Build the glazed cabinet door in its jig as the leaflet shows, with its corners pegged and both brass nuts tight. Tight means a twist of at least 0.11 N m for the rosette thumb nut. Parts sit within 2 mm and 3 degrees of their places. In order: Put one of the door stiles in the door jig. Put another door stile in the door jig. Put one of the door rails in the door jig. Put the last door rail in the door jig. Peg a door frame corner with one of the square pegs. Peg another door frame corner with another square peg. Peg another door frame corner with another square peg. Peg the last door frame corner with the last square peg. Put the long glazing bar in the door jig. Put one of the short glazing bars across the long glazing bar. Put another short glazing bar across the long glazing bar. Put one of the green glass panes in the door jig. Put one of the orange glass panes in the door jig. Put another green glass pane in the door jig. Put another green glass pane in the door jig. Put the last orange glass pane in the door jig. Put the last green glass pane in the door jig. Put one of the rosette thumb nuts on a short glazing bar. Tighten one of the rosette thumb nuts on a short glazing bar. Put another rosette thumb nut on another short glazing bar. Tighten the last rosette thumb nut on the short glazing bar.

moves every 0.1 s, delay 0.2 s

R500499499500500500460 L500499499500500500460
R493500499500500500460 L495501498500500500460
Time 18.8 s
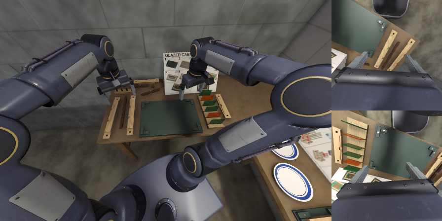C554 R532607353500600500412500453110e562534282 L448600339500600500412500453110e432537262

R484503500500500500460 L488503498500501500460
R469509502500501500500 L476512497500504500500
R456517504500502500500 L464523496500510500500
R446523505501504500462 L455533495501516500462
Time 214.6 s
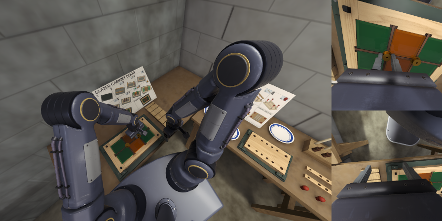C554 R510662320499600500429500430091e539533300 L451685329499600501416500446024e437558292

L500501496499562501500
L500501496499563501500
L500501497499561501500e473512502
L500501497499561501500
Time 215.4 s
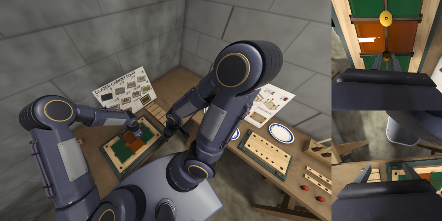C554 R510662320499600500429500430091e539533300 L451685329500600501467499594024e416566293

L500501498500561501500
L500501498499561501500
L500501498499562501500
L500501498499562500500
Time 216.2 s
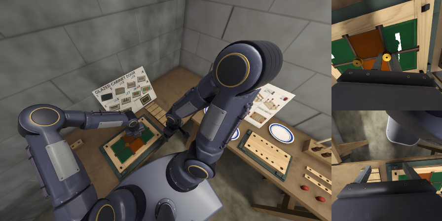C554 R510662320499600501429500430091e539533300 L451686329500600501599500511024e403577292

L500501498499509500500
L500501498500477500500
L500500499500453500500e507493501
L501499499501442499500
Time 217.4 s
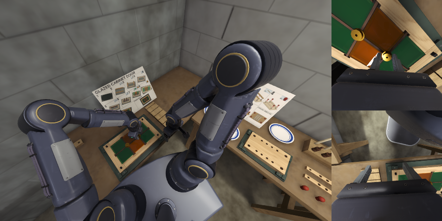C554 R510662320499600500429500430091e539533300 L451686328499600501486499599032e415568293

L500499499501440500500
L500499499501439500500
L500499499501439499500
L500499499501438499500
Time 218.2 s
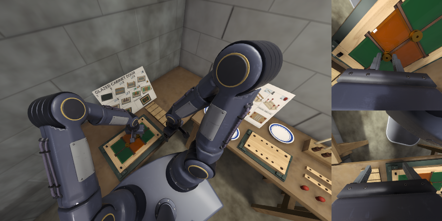C554 R510662320499600500429500430091e539533300 L451685328499600500403499476032e434559293

L500499499501439500500
L500499499500438500500
L500499499500439500500
L500499499501439500500
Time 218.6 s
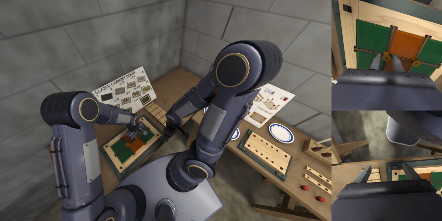C554 R510662320499600500429500430091e539533300 L451686328499600501459500409032e445558292

L500500499501440500500
L500500498501440499500e521501498
L500499499501439499500
L500499499501440500500
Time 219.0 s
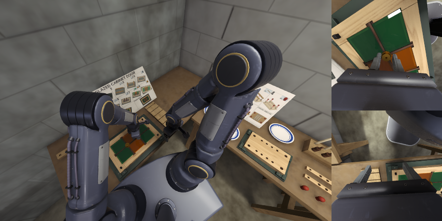C554 R510662320499600500429500430091e538533300 L451686328499600500546501411032e455558291

L500499499501443500484
L500500499500464500500
hold
hold
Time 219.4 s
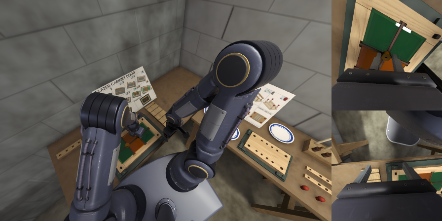C554 R509662320499600500429500430091e538533300 L451685328499600501597501474032e464559290

hold
hold
hold
L500499498500500500490
hold
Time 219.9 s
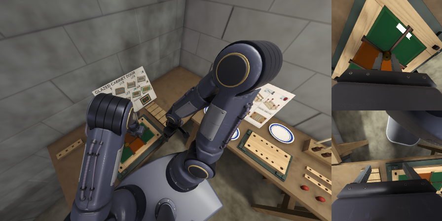C554 R510662320499600500429500430091e539533300 L451685328499600500598501479024e465559290

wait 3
L500500498500525500500e484497502
L500501498500550500500
L500501498499561500500
L501501498499561500500
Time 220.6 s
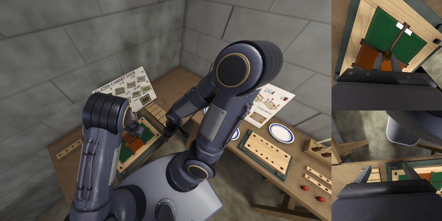C554 R510661320499600500429500430091e539533300 L451685328499600501579501438024e460558291

L501501498499562500500
L501501498500563500500
L501501498500562500500
L501501497500563500500
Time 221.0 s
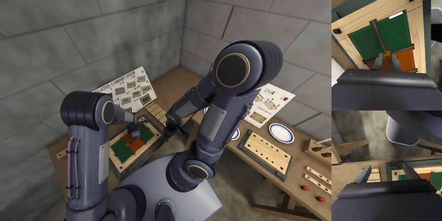C554 R510662320499600500429500430091e539533300 L451685329499600501513501401024e450557292

L501501497499562501500
L501501497499562501500e472505503
L501501497499563500500
L501501497498562500500
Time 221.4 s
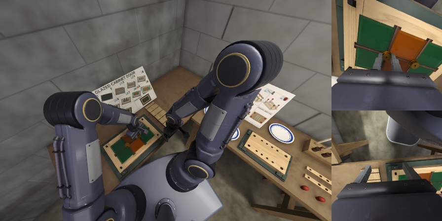C554 R510662320499600500429500430091e539533300 L451686329499600502423500436024e439558292

L501501496498563501500
L501501496498562501500
L500501496499562500500
L500501496499563500500
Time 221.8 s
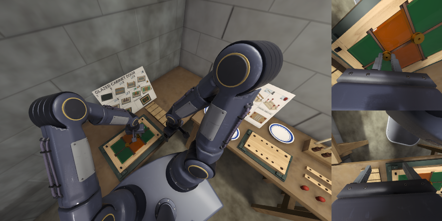C554 R510662320499600500429500430091e539533300 L451686329499600501400499509024e429561293

L500501496499563501500
L500501497499564501500
L500501497499562501500
L500501497499562501500
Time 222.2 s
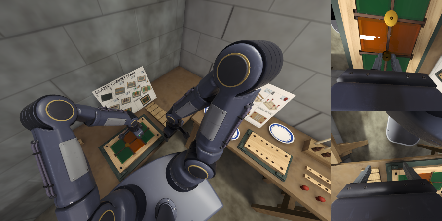C554 R510662320499600500429500430091e539533300 L451686329500600501446499584024e418565293

L500501497499562501500
L500501497499562501500
L500501498499562500500
L500501498499563500500
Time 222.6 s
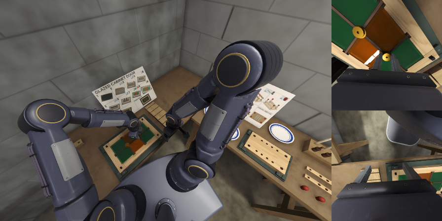C554 R510662320499600500429500430091e539533300 L451686328499600501532500595024e411570293

L500501498499562500500e483516500
L500501498500561500500
L500501498500563500500
L500501498499559501510
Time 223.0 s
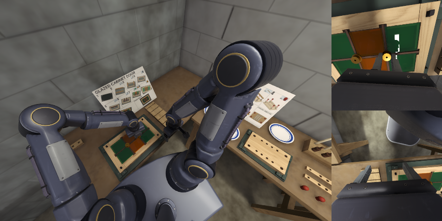C554 R510662320499600500429500430091e539533300 L451686328499600501594500535024e404576293

L500501498499536501508
L500501498500510500500
L500501498500478500500e500500500
L500501499500454500500
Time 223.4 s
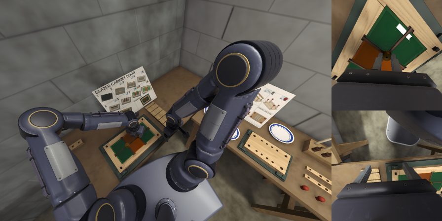C554 R510662320499600501429500430091e539533300 L451686328499600501599501486034e402579292

L500499500501442500500
L500499500501439500500
L501499499501439499500
L500499499501439499500
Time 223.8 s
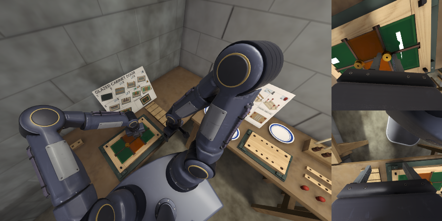C554 R510661320499600501429500430091e539533300 L451686328499600500576501565032e406575293

L500499499501440500500
L500499499500440500500e515490501
L500499499500439500500
L499499499500439500500
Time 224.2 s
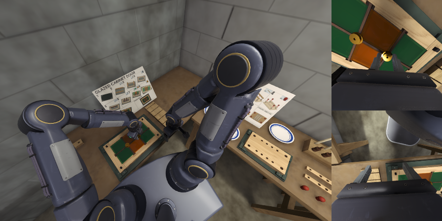C554 R510661320499600500429500430091e539533300 L451686328499600500497500600032e412569293

L500499499501439500500
L500499499501438499500
L500499499501438499500
L500499499500439500500
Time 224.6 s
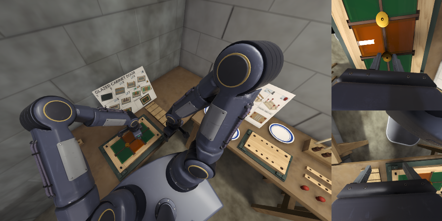C554 R510661320499600501429500430091e539533300 L451686328499600501428499569032e421564293

L501500499500440500500
L500500499501439500500
L500499499501439500500e521494500
L500499499501440499500
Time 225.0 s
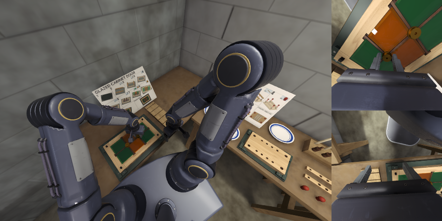C554 R510661320499600500429500430091e539533300 L451686328499600501403499475032e431560293

L500500499501439499500
L500500499501438500500
L500499499500439500500
L500498499501440499500
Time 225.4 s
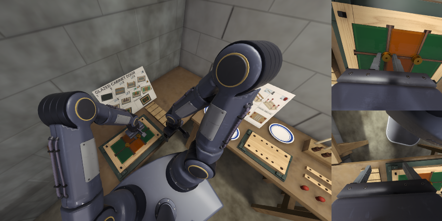C554 R510662320499600500429500430091e539533300 L451686328499600501450500414032e441558293

L500499499501440499500
L500500499500440500500
L500500499500439500500
L500499499501440500500
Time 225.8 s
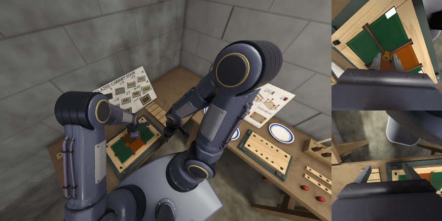C554 R510662320499600500429500430091e539533300 L451686328499600500546500411032e452558292

L500499498501439500500e522503497
L500499499501442500484
L500499499501463500500
hold
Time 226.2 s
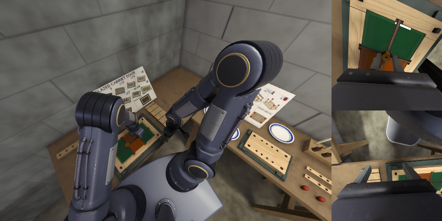C554 R510661320499600500429500430091e539533300 L451685328499600500595501468032e462559291

L499500499500498500500
hold
hold
hold
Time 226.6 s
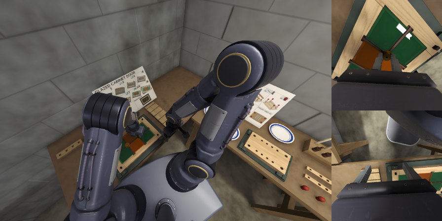C554 R510661320499600500429500430091e539533300 L451685328499600501598501479023e463559290

L500500498500501500490
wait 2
L500501498499525500500
L500501498499550500500
L501501498499561500500
L501501499499562500500
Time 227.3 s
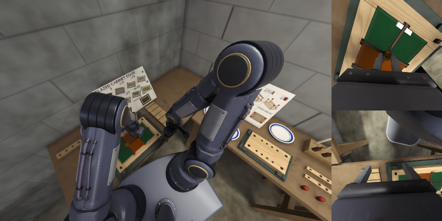C554 R509661320499600501429500430091e539533300 L451685328499600500585501447023e459558291

L501501498499562500500
L501501498500561500500
L502501498500563500500
L502501498499562500500e472503504
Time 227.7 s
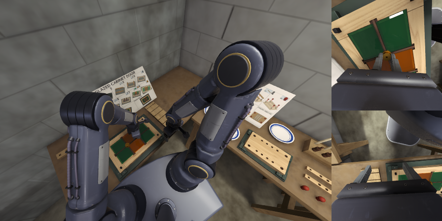C554 R510661320499600500429500430091e539533300 L451685329499600501502501400023e449557292

L502501497499563500500
L502501497499562500500
L502501496499562500500
L502501496498562501500
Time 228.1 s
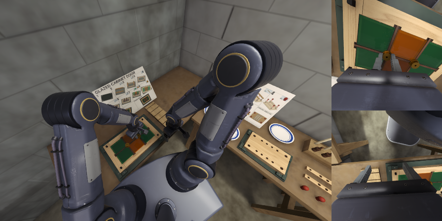C554 R510662320499600500429500430091e539533300 L451686329499600501430500428023e438558292

L501502496498563501500
L501502496498563500500
L501502496499562500500
L500502496499562501500e473513502
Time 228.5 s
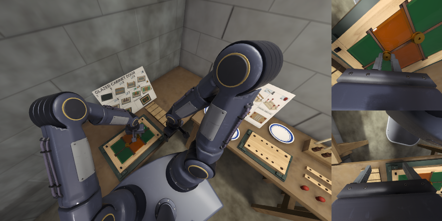C554 R510662320499600500429500430091e539533300 L451686329499600501402499521023e428561293

L500502496499563501500
L500502496499563501500
L499502496499561501500
L499502497499562502500
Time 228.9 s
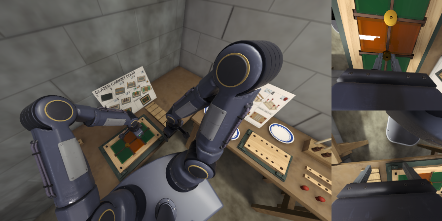C554 R510662320499600500429500430091e539533300 L451686329500600501446499584023e417566293

L499502497499563502500
L499501497499563501500
L499501498499561501500
L499502498499562501500
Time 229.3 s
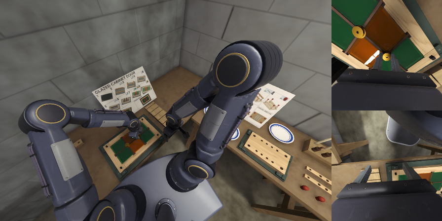C554 R510662320499600500429500430091e539533300 L451686328499600501542500591023e410571293

L499502498499563501500
L499502499500562500500e484516499
L500502499500561500500
L500502499500560500500
